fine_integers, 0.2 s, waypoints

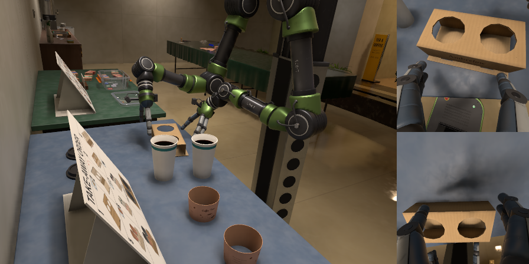R 514 -19 81, -1 0 -100, 11 -99 0, 126, tips 0 -74 146, 12 72 146, -12 71 146. L 333 5 56, 60 20 -78, 20 -97 -9, 126, tips 0 74 146, 12 -74 147, -12 -74 147. Base. Camera 556 1060 520, -22 -89 -39, -97 21 6
51354,-1894,8120,-31361,-1654,124,12610,0,-7353,14553,1151,7163,14640,-1152,7142,14648,33311,541,5596,-28146,-2468,-9739,12610,0,7380,14596,1152,-7409,14676,-1152,-7395,14653,0,0,0

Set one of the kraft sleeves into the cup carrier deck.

51141,-2871,11120,-31372,-1622,155,12610,0,-7305,14591,1151,7153,14648,-1151,7117,14632,32548,1732,8596,-28165,-2437,-9519,12610,0,7442,14568,1152,-7403,14647,-1152,-7365,14629,-22,29,2
